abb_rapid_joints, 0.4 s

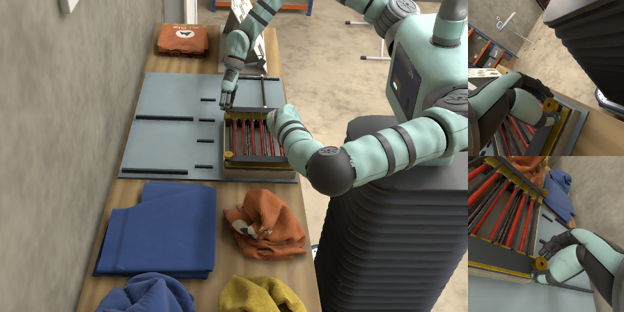R joints 106 59 -138 89 2 27 75, 526 -239 86, 1 0 -100, 42 91 0, 27, tips 12 18 104, 20 57 105, 5 58 105. L joints 81 43 -88 109 116 -51 -30, 346 0 83, 0 1 -100, 41 91 1, 25, tips 14 -20 104, 21 -58 106, 5 -59 105. Torso joints 260. Base. Camera 562 979 927, -4 -75 -66, -100 1 5
T_ROB_R: MoveAbsJ [106.3,59.4,-137.6,88.9,1.9,26.8,74.9], vmax, fine, tool0;
T_ROB_R: g_MoveTo 26.7;
T_ROB_R: Set_thumb [12.3,18.0,104.3];
T_ROB_R: Set_index [19.7,56.9,105.0];
T_ROB_R: Set_middle [5.4,57.7,105.2];
T_ROB_L: MoveAbsJ [81.0,43.2,-87.7,109.4,116.0,-50.9,-30.0], vmax, fine, tool0;
T_ROB_L: g_MoveTo 25.4;
T_ROB_L: Set_thumb [13.9,-20.4,104.4];
T_ROB_L: Set_index [21.0,-58.3,105.6];
T_ROB_L: Set_middle [5.5,-58.5,105.2];
Set_torso [260.1];
Set_base [0.0,0.0,0.0];

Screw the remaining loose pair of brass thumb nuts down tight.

T_ROB_R: MoveAbsJ [97.7,52.0,-127.0,66.6,-29.0,70.2,45.3], vmax, fine, tool0;
T_ROB_R: g_MoveTo 21.6;
T_ROB_R: Set_thumb [12.2,19.3,104.7];
T_ROB_R: Set_index [19.7,53.9,105.0];
T_ROB_R: Set_middle [5.4,52.7,105.2];
T_ROB_L: MoveAbsJ [73.4,47.0,-83.8,124.8,66.2,-53.2,43.8], vmax, fine, tool0;
T_ROB_L: g_MoveTo 5.1;
T_ROB_L: Set_thumb [12.9,-25.4,104.4];
T_ROB_L: Set_index [20.3,-50.8,105.7];
T_ROB_L: Set_middle [5.5,-53.5,105.2];
Set_base [-0.1,0.1,0.0];
